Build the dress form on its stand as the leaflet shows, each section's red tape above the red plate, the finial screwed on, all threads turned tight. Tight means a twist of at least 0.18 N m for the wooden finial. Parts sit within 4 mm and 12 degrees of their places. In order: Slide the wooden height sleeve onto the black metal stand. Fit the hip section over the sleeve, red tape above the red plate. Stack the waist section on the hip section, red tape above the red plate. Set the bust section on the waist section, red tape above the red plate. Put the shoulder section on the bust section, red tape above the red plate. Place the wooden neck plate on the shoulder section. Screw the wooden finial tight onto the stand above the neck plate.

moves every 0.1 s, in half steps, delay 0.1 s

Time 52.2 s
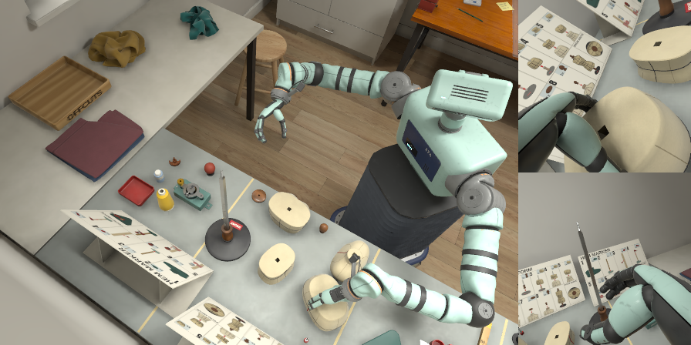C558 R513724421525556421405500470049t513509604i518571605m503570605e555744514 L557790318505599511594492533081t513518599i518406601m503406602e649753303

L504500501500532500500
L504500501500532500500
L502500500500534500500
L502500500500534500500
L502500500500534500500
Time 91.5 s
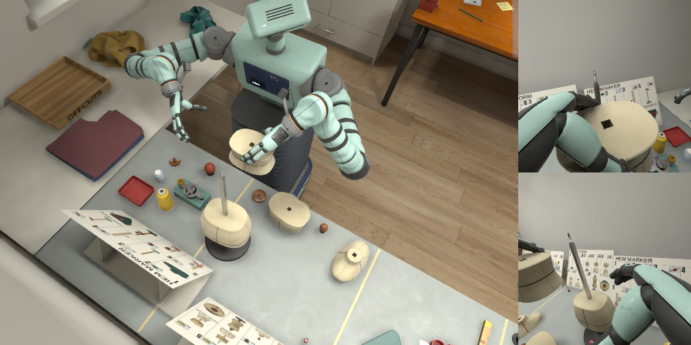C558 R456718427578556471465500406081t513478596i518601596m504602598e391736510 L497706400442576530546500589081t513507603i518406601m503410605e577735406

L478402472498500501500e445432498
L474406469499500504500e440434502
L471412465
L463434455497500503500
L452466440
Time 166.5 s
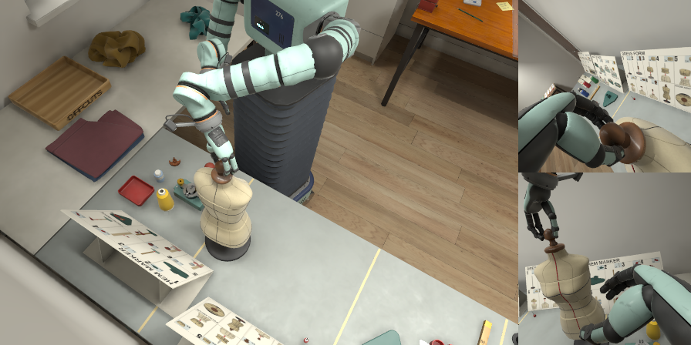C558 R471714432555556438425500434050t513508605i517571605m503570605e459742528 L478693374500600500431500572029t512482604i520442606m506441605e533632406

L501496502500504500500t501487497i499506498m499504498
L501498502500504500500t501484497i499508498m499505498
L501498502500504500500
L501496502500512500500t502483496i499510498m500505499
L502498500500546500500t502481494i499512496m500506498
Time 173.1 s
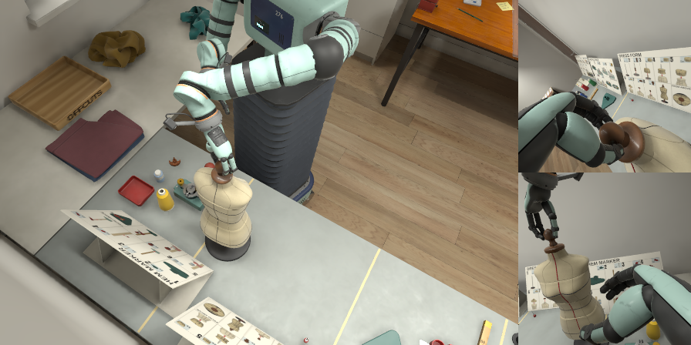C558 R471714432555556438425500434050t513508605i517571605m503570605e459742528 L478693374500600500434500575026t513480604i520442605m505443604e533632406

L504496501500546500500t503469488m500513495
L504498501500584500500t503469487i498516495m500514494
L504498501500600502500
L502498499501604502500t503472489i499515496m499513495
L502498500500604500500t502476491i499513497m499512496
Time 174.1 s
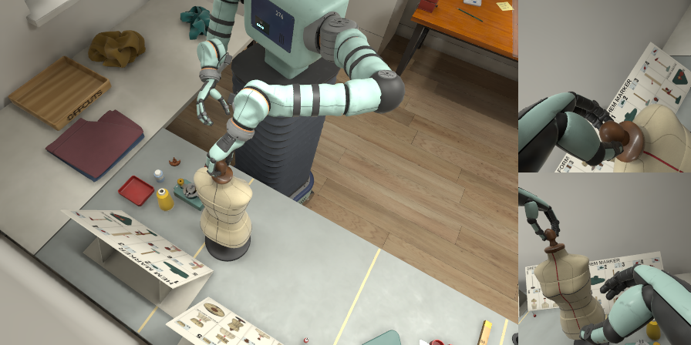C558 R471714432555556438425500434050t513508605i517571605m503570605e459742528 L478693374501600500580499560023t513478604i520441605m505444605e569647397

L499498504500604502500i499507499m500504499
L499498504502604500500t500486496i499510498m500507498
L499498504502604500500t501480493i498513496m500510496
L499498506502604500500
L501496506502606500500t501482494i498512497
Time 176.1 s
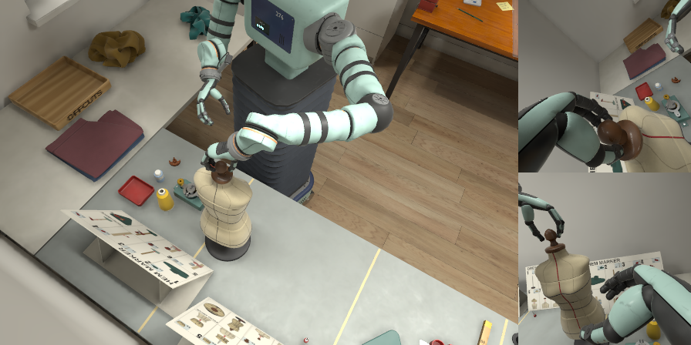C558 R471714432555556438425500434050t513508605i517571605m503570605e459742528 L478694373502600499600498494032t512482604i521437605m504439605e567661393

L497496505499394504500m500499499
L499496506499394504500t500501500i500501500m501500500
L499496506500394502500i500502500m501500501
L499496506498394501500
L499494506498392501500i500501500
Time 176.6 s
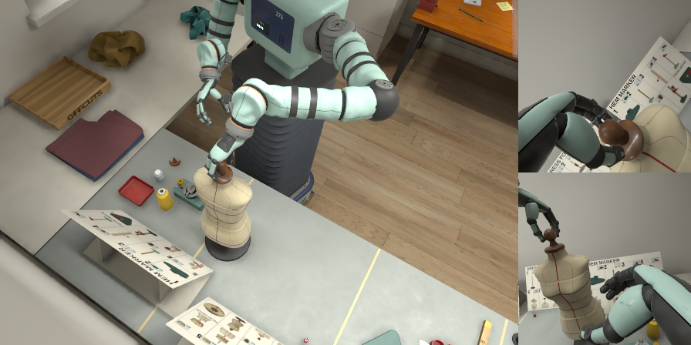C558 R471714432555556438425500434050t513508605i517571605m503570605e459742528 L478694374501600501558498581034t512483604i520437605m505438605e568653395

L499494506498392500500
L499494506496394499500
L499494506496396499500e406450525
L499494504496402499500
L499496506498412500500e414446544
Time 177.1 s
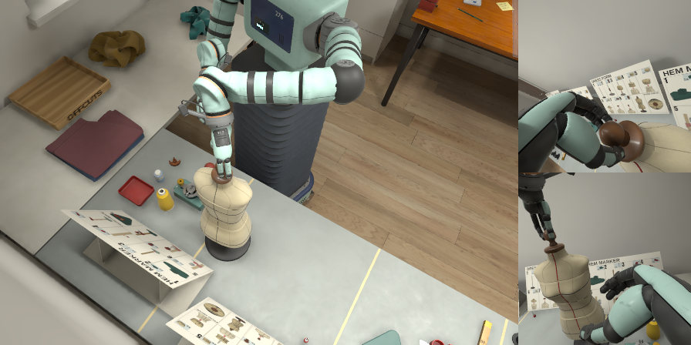C558 R471714432555556438425500434050t513508605i517571605m503570605e459742528 L478693374500600501463499593034t512483604i520438605m505438605e546642398

L499496506498432500500e427444551
L501490502496466499500
hold
hold
hold
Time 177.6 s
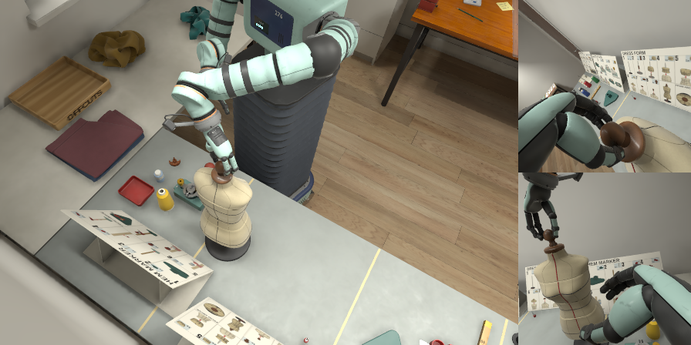C558 R471714432555556438425500434050t513508605i517571605m503570605e459742528 L478693374501600500430500571034t512483604i520438605m505438605e532632407

L500498502
Lt501499500i500502500m500502500
L499498504500502502500t501496500i500505500m500505500
L499500504
L501498502500504502500t500496500i500505500m500504500
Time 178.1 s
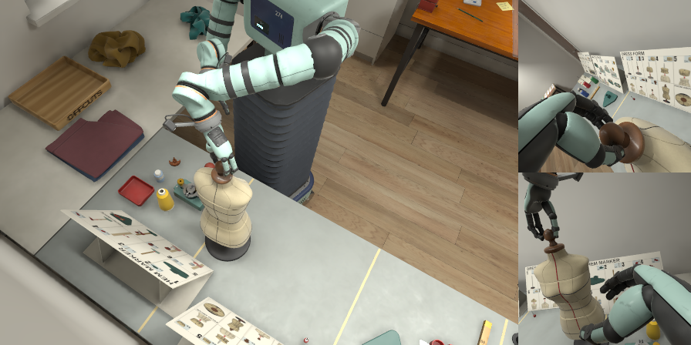C558 R471714432555556438425500434050t513508605i517571605m503570605e459742528 L478694374500600500431500572029t513482604i520440605m505441605e533632406

L501498502i500502500m500501500
L501498502500504500500t501484496i499508498m500507497
L501496502500506500500t503472490i498514496m500512495
L501496502500506500500t504468487i498516495m500514494
L501496502500508500500i498517494m499514494
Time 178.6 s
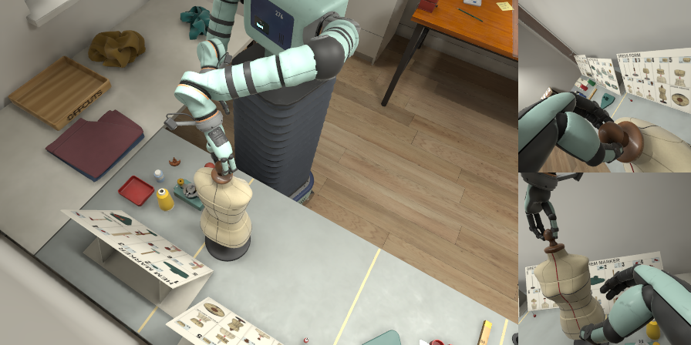C558 R471714432555556438425500434050t513508605i517571605m503570605e459742528 L478694374499600500434500575023t513479604i520443605m505445604e534633406

L501496502500542500500t503470488i498516495m499513495
L502498500500582500500t502474491i498514496m500511496
L502498500500600500500t501479494i499511497m501508498
L502498500502602500500t501485496i499509498m501506498
L502498500502604500500t500489498i499506499m500504499
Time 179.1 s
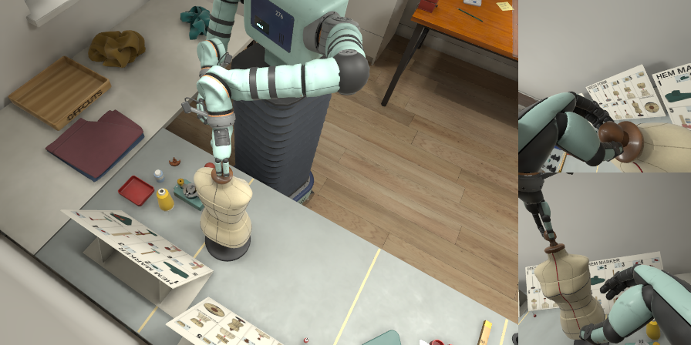C558 R471714432555556438425500434050t513508605i517571605m503570605e459742528 L478694374500600500490500600023t513479604i520443605m505444605e547637400

L500498502500604502500t500492498i499505499m500503499
L500498502501604502500t499494499i499504499m500501500
L500498502502604500500t499495499i499503499
L499498504502604500500t499494499i499504499
L499498504501604502500t500491498i499506499m500504499e521524497
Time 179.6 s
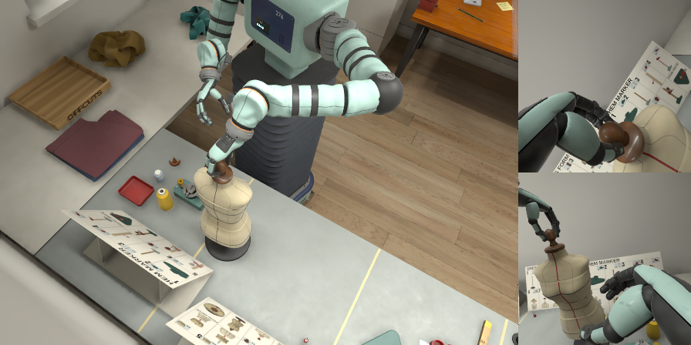C558 R471714432555556438425500434050t513508605i517571605m503570605e459742528 L478694374501600500578499562025t513480604i520442606m505443605e568648396

L500498502501604502500t500488497i499508498m500506498
L500498502501604502500i499509498
L499498504502604500500
L499498504502604500500
L499498506502604500500
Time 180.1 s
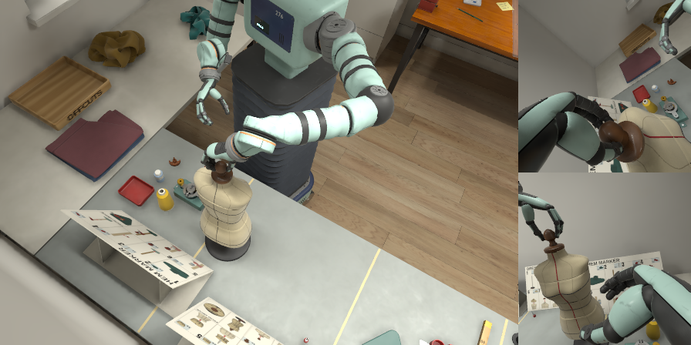C558 R471714432555556438425500434050t513508605i517571605m503570605e459742528 L477694373501600500595499468024t513478604i520442606m505444605e566656394

L501496506502600500500e398538497
L501498506500564500500
L501498506500522500500
hold
hold
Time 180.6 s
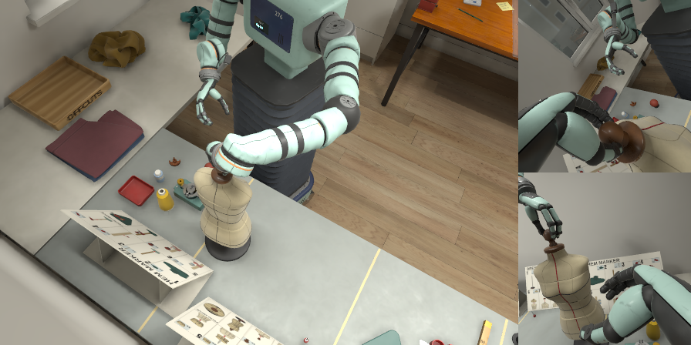C558 R471714432555556438425500434050t513508605i517571605m503570605e459742528 L477694374499600500561501421024t512479604i520442606m505444605e549663393

L501498504499498498500t501491498i499506498m500504498e492508498
L501498504499490498500t501497499i500502499m500502499e503512497
L501498502500452498500t500501500i500499500m500499500
L503498503500412500500
L505496503500396500500t501502500i500498500m500498500
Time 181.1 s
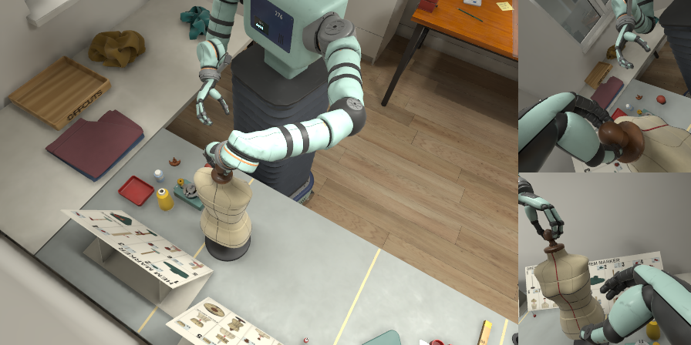C558 R471714432555556438425500434050t513508605i517571605m503570605e459742528 L477694373502600500579499439026t511480604i520441605m505443605e552664392

L503494503500394502500t501502500i500498500m500498500
L501496502500394502500t501504500i500496500m500497500
L499496504500394502500t500502500m500497500
L499496506500394502500
L499496506500394502500
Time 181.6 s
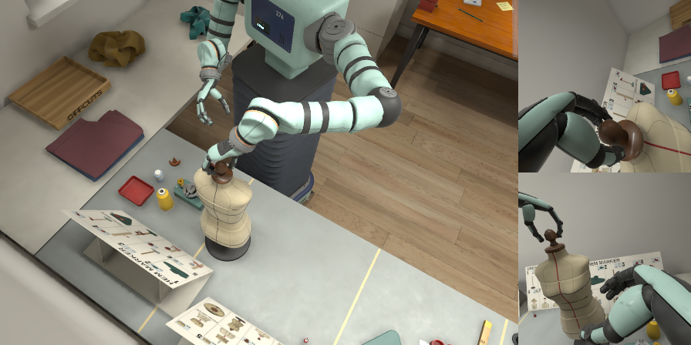C558 R471714432555556438425500434050t513508605i517571605m503570605e459742528 L478694373501600501594498534034t512483604i520437606m505438605e571658394

L499496504498394501500i500501500
L499494504498394500500t500501500
L499494506498394500500
L499496506498394500500
L499496506498394500500
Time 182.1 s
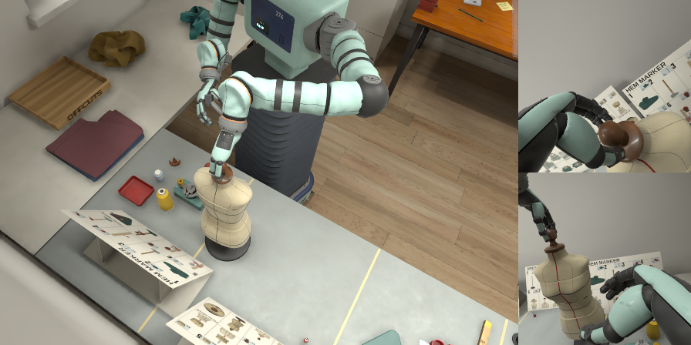C558 R471714432555556438425500434050t513508605i517571605m503570605e459742528 L478694374499600502521498598034t512484604i520437606m505438605e560649395

L499494506497396497500
L501492504497404497500
L501494506499416498500e416446542
L499494506499434498500e424438552
L500490502496464499500
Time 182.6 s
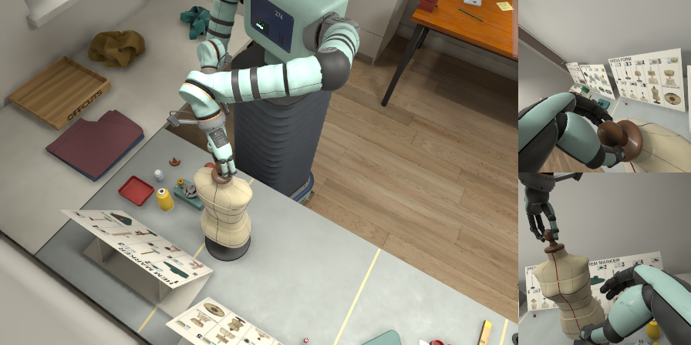C558 R471714432555556438425500434050t513508605i517571605m503570605e459742528 L478694374500600501437499578034t512484604i520437606m505438605e538637402

L501492502
hold
L503498503500500500500
L501498502t500496501i500506500m500505500
L501496502500502500500
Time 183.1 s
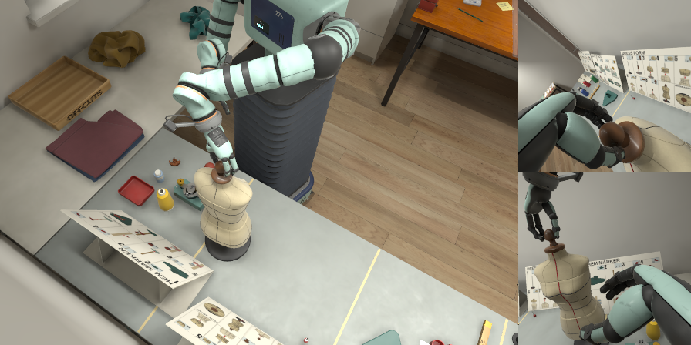C558 R471714432555556438425500434050t513508605i517571605m503570605e459742528 L478694374500600500430500571034t512484604i520438606m505438605e532632406

L501496502500504500500t500495500m500505500
L501496502500506500500m500501499
Lt501488497i499505498m500504498
L503496503500504500500t502480494i498510497m500508497
L503496503500506500500t502477492i498511496m500509496
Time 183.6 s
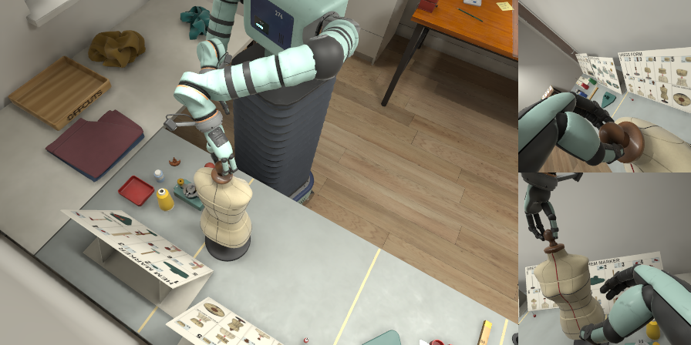C558 R471714432555556438425500434050t513508605i517571605m503570605e459742528 L478694374500600500433500574025t513480605i520443605m505444604e533633406

Lt502477492i498512496
L504496501498520500500m500507497
L504496501500560500500t502478493
L504498501502592500500t502479493i499511497
L504498499500602500500t501481494i499510497m499506498
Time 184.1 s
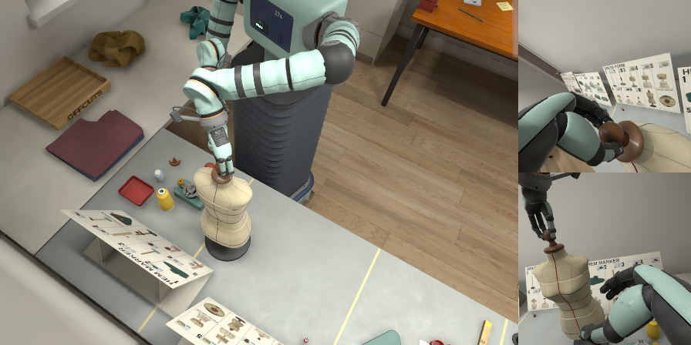C558 R471714432555556438425500434050t513508605i517571605m503570605e459742528 L478694374500600501460499592023t513479604i520443605m505445604e540634403

L504498501500604502500t500483495m499505498
L502498500500604502500t500485496i499509498m500504499
L502496500500604500500
L502496500500606500500t500486496e571532496
L501498502501606502500
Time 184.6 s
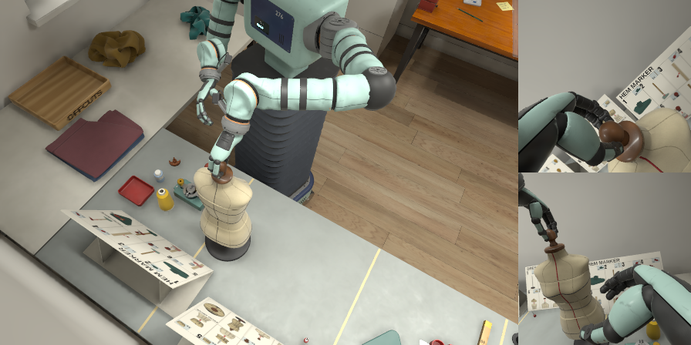C558 R471714432555556438425500434050t513508605i517571605m503570605e459742528 L478694374501600500555499584023t514479604i521442605m505444604e564645397

L501498502501604502500
L501498502500604502500t499486496m500506498
L501496502500604500500t500483495i498512496m500507497
L501496502502604500500m500508497
L501498504502606500500
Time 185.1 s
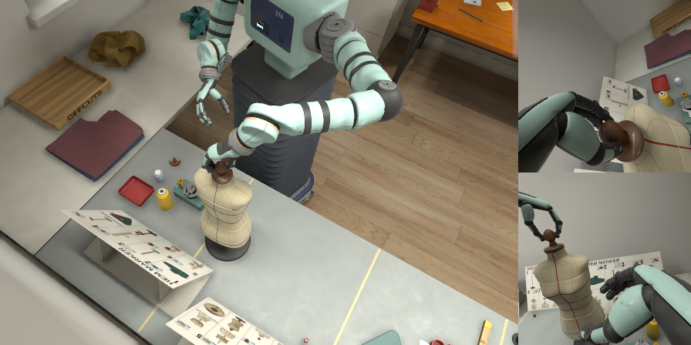C558 R471714432555556438425500434050t513508605i517571605m503570605e459742528 L478694373501600500600499500023t513478604i521442605m506443604e570653395

L501496504501606502500t501482494i497513496m499509497
L501496504502604500500t501480494
L501496506500588500500i498514496e406532499
L501496504498546500500t502480493m500510496
Lt502481493
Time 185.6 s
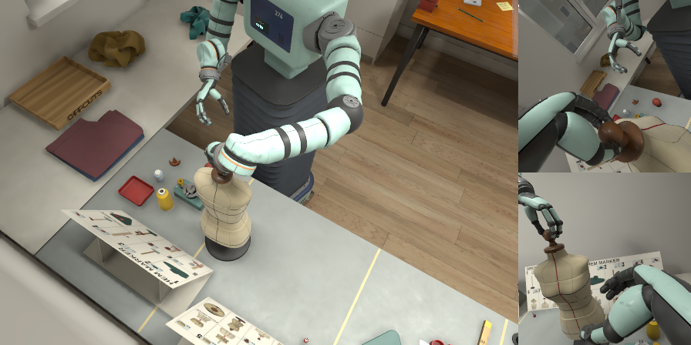C558 R471714432555556438425500434050t513508605i517571605m503570605e459742528 L477694373499600500562501422023t512478604i520442605m504444604e550663393

L505496505t502483495i498512497m500508497
Lt501484495
L503496503500500500500t502485496i498510498m500507498
Lt502486497m501506498
Lt502488497i498509498
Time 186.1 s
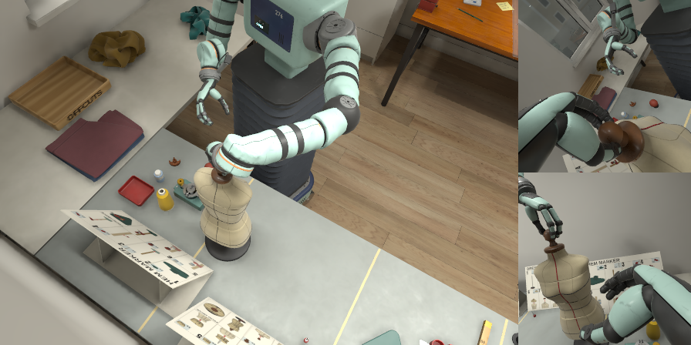C558 R471714432555556438425500434050t513508605i517571605m503570605e459741529 L477694374499600500561501420023t511478604i521442605m504444604e548663393

Lt501492498i499506498m500504498
L503498503499496498500t500498500i500501500m499501500
L503498503500478498500t500501500i500499500m499499500e517514496
L503496503500438498500t500501500i500498500m500499500
L504498501499406498500t501502500i500498500m500498500
L506494501498394500500t501502500i500498500m500498500
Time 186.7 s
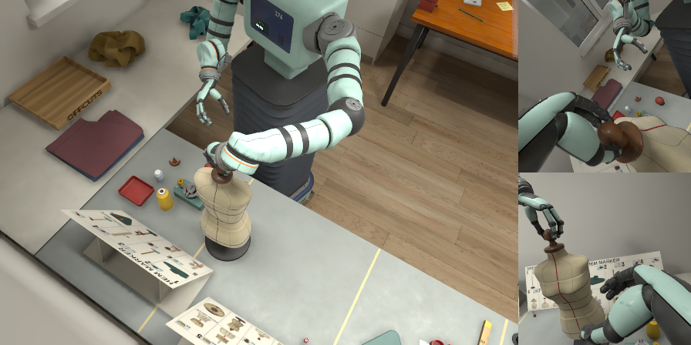C558 R471714432555556438425500434050t513508605i517571605m503570605e459742528 L478694374501600501577500436027t511480604i521441606m504442605e554665392

L503496503500392502500t500503500i500497500m500497500
L501496504499394504500m500497500
L501496506498394501500m500498499
L499496506500394502500t500502500m500501500
L499496506500394502500i500501500m500501500
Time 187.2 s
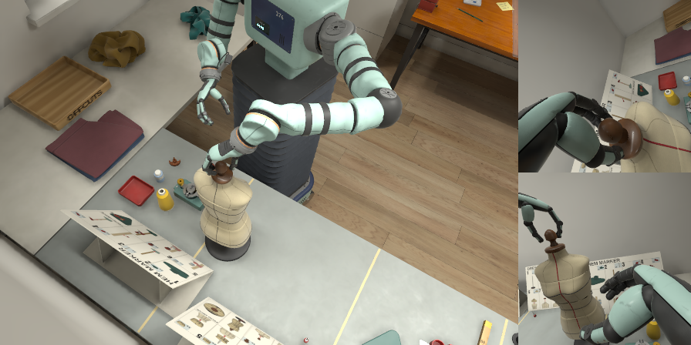C558 R471714432555556438425500434050t513508605i517571605m503570605e459742528 L479694373502600500595498530033t511483604i521436606m504438605e571657395

L499496506498394501500t501501500m501500501
L499494504498394501500i499501500
L499494506498392501500
L499496506496392499500
L499496506497394497500e407448520
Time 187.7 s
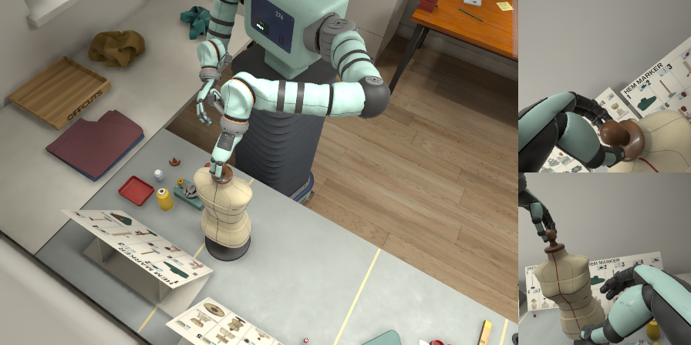C558 R471714432555556438425500434050t513508605i517571605m503570605e459742528 L478694374500600502525498597034t512484604i520437606m505438605e560649395

L499494506496398499500
L501492504496408499500
L501498506499418498500e418450545
L501496504498442500500e436448547
L501490502498474501500
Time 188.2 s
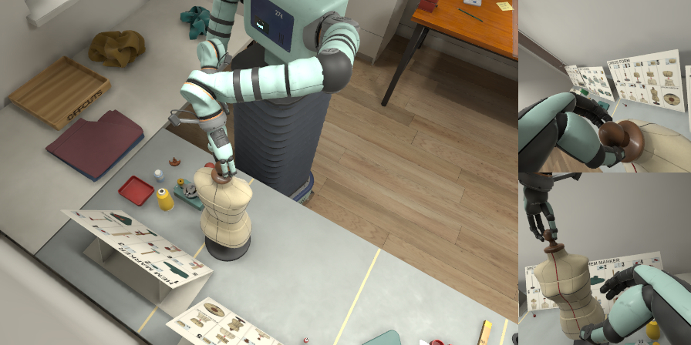C558 R471714432555556438425500434050t513508605i517571605m503570605e459742528 L478695374500600501439499579034t512484604i520437606m505438605e536636403

hold
hold
L502498500
hold
Lt501497500i500504500m500503500
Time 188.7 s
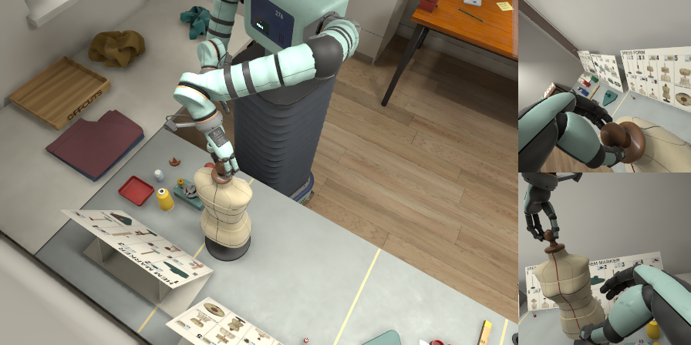C558 R471714432555556438425500434050t513508605i517571605m503570605e459742528 L478694374499600500430499571034t512484604i520437606m505438605e533632406

L499498504498502500500t501500500i500506500m500505500
L499498504499504498500i500506500m500505500
L499496504499504498500t500496499i500502499m500501499
L499496504498504500500t501483497i499507498m500506498
L501496504500504502500t502472491i498512496m500511495
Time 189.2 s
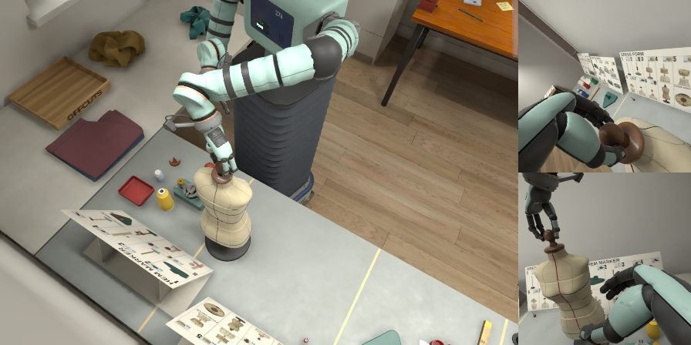C558 R471714432555556438425500434050t513508605i517571605m503570605e459742528 L478694374501600500432501573028t513483604i520443606m505442605e532632406

L501496502500504500500t504467487i498517494m499514494
L501496502500506500500
L502496500500514500500t504468487i498518494m499514495
L504498501500550500500t503473490i498516495m500512496
L504498501500586500500t502480494i499511498m501507498
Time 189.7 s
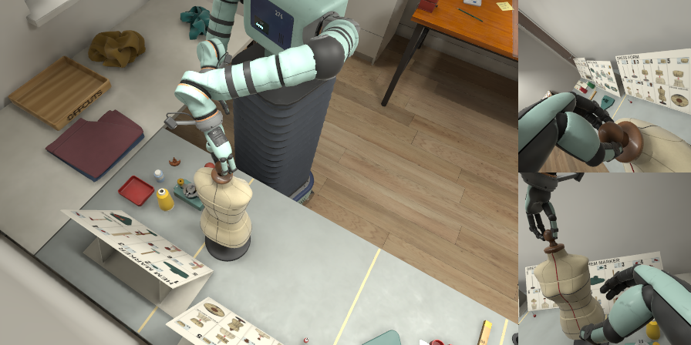C558 R471714432555556438425500434050t513508605i517571605m503570605e459742528 L478694374500600499437501578022t513479604i520443605m504445604e534633405

L504498501502602500500t501483495i499509498m501505498
L502498500502604500500t500485496i499508498m501505498
L502500500500604502500t499489497i498506498m500503498
L501500502500606502500t499492499i499505499m500502500
L500498502502606500500t499494499i499504499m500501500
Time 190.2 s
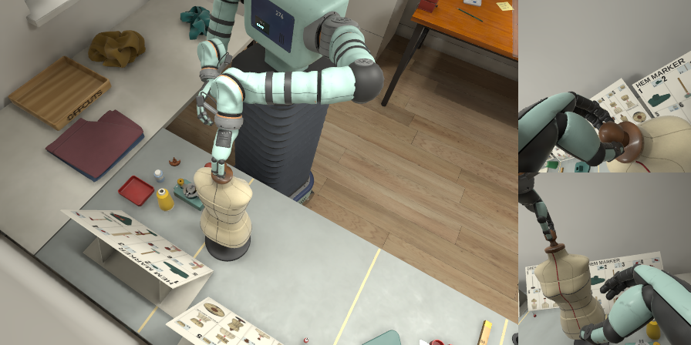C558 R471714432555556438425500434050t513508605i517571605m503570605e459742528 L478694374500600500523500597023t514479604i521443605m505444604e558642397

L500498502502604500500t499489498i499508498m500504499
L501498502501604502500t500485496i498511497m500507498
L501498502501604502500
L500498502500604502500
L500498502500604502500t500487496i499510497
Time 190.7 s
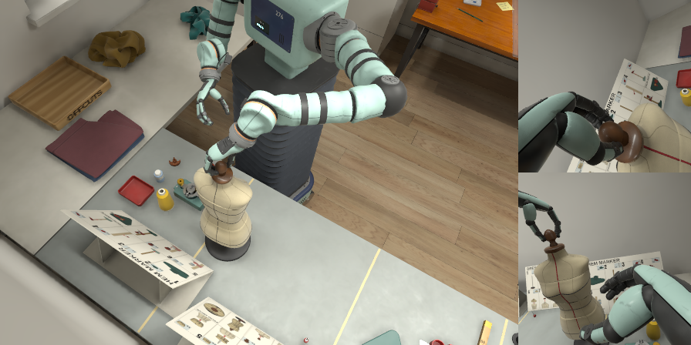C558 R471714432555556438425500434050t513508605i517571605m503570605e459742528 L478694374500600500594499533023t513478604i520442605m505444605e571651396

L500498502502606500500m501506498e446534485
L500498502502606500500
L499496504501604502500e410542491
L501496506502594500500t500486496i498511497m500507497e400544497
L501498504500556500500t500485496
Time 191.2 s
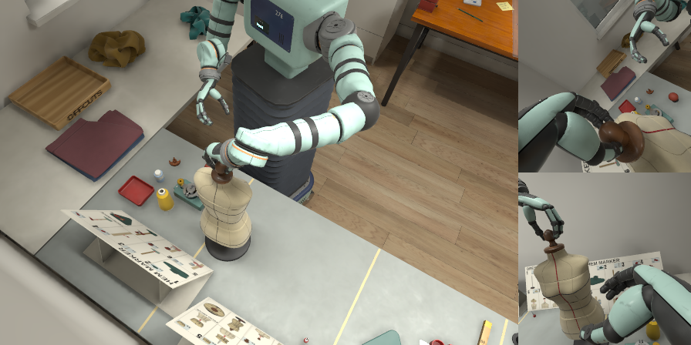C558 R471714432555556438425500434050t513508605i517571605m503570605e459742528 L477694373499600501579501438023t513479604i521442605m506444605e556661393

L501498504498520500500t501484495i498512497m499508497
Lt500482495
Lt500485495i498511497
Lt501488497i499508498m500505498
L501496502500498500500t501497499i500502499m500502499
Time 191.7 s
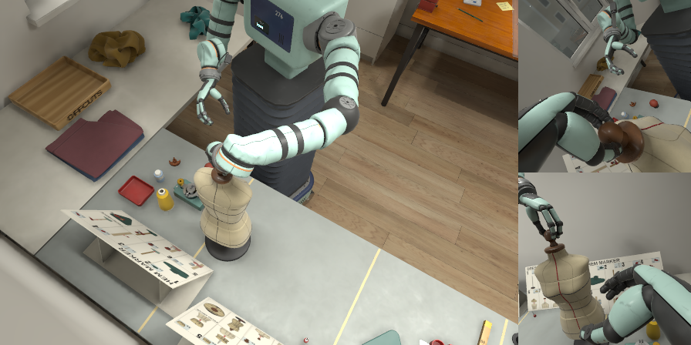C558 R471714432555556438425500434050t513508605i517571605m503570605e459742528 L477694374499600500561501421023t512478604i520443605m504444605e548664393

Re498500501 L501496502500486500500t500501500i500499500m500499500e509514498
L501498502500448498500t500502500i500499500m500499500
L503498503500410498500t500502500i500498500m500498500
L505496503500396502500t501502500i500498500m500498500
L503494505500394502500t501503500i500497500m500497500
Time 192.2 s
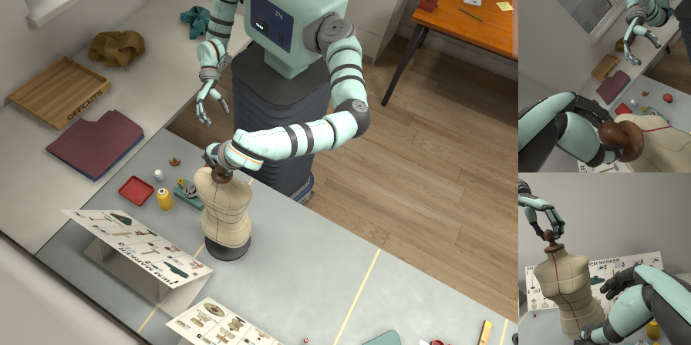C558 R471714432555556438425500434050t513508605i517571605m503570605e459742528 L477694373501600501586499449027t512481604i521440605m504442605e558665392

L501496504500394502500
L499496504500396502500
L499496506500396502500
L499496506500394502500m501499500
L499496504498394500500i499500500
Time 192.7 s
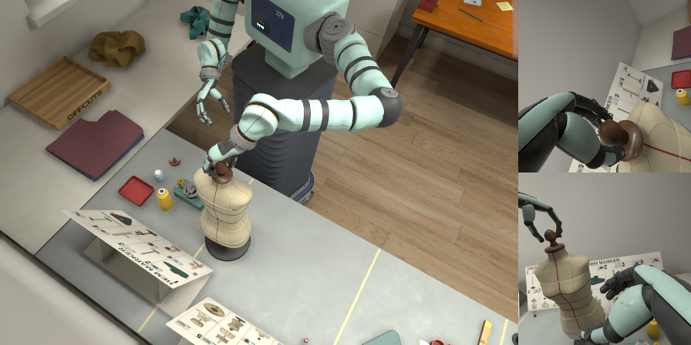C558 R471714432555556438425500434050t513508605i517571605m503570605e458742528 L478694374500600501589500545033t513483604i521437605m504439605e571657395

L501496504498394500500
L501496506498394500500m500499500
L499496506498394500500
L499494504499394498500e406452517
L499494504497396497500
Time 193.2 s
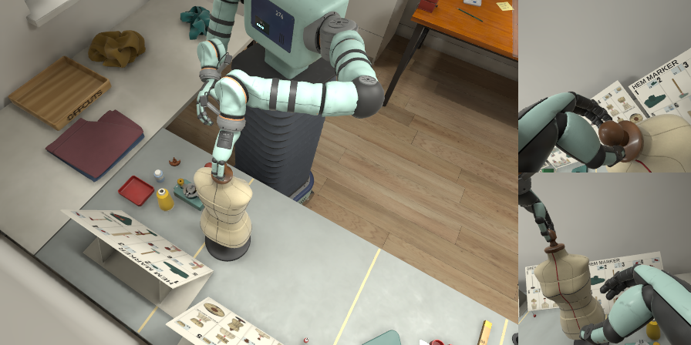C558 R471714432555556438425500434050t513508605i517571605m503570605e459742528 L478694374499600501509499600034t513483604i520437605m505438605e556649395

L499494504497410497500
L501494506499424498500e424452538
L501496506499436498500e426436553
L501492502498462500500
Le482482516
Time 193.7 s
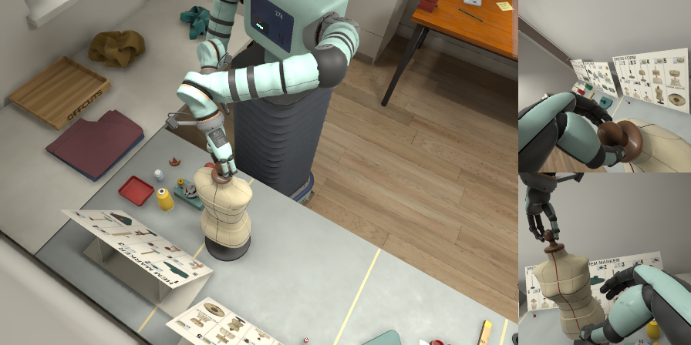C558 R471714432555556438425500434050t513508605i517571605m503570605e459742528 L478695374500600500434500575034t513483604i520437605m505437605e534634405

hold
L501496502
Lt500498500i500504500m500503500
L501498504500502500500t500496500i500505500m500504500
L501498504502504500500i500505500m500504501
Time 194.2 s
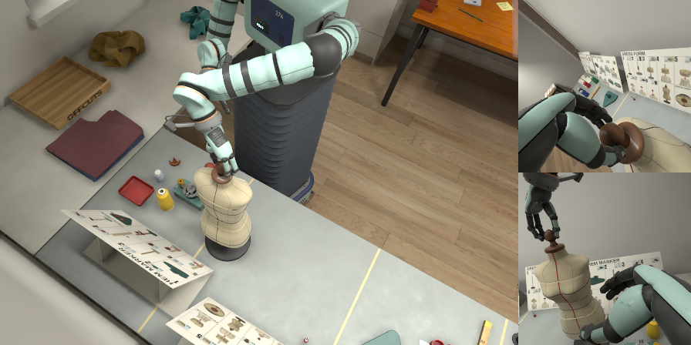C558 R471714432555556438425500434050t513508605i517571605m503570605e459742528 L478694374500600499430500572033t513483604i520438605m505438605e532631407

L501496502502504500500t500501500i500504500m500504500
L501496502500504500500t500493499i500503499m500503499
L501496502500504500500t501480494i499509497m500508496
L501496502500504500500t503468488i498515495m500512494
L501496502498504500500t503468487i498515495m500512495
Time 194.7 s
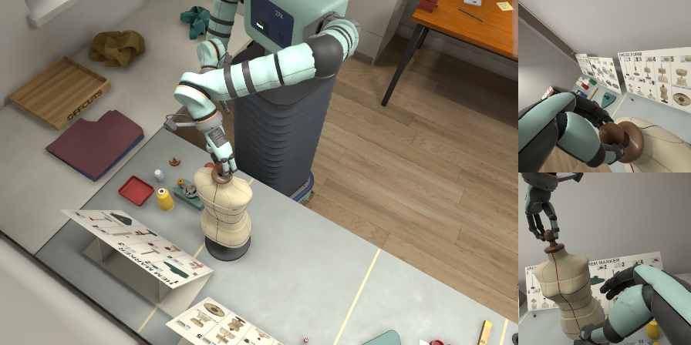C558 R471714432555556438425500434050t513508605i517571605m503570605e459742528 L478694374500600500433500574025t513480604i520443605m505444604e533632406

L501496502498514500500t504468487i498517494m499513495
L504496501500552500500
L504498501502588500500t503476492i498514496m499510497
L504498501500602500500t502481494i499510497m500506498
L502498500500604500500t501483495i499510498
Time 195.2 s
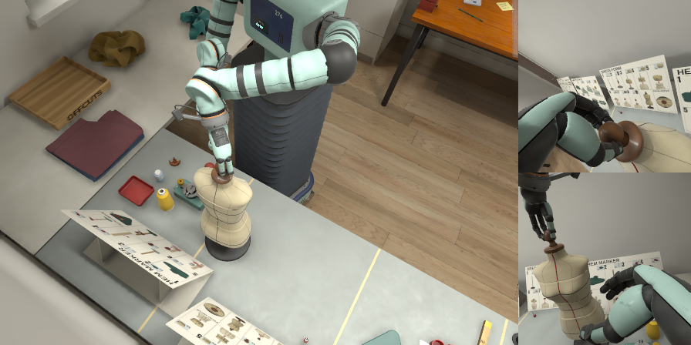C558 R471714432555556438425500434050t513508605i517571605m503570605e459742528 L478694374500600500466500594022t513479604i520443605m504445604e543634402

L502498500500604500500t500484496i499509498m501505499
L501498502502604500500t500487497i499508498m500504499
L500498502502604500500t499489497i499507498m500503499
L500498502501604502500t499491498m500503499
L501498504501604502500
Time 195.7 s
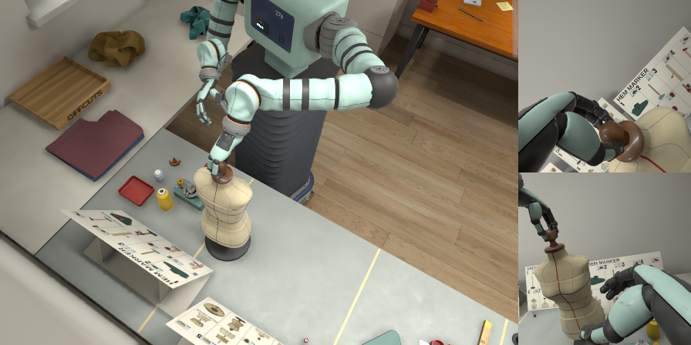C558 R471714432555556438425500434050t513508605i517571605m503570605e459742528 L478694374501600500560499580024t514479604i520442605m505444605e566645397

L501498504500604502500t500485496i498510498m500506498
L501498504501604502500t501481494i498514497m500509497
L501498504502604500500t501480493i498514496m500510496
L499498504502604500500t501481494
L501498504502604500500t502483495m500509497
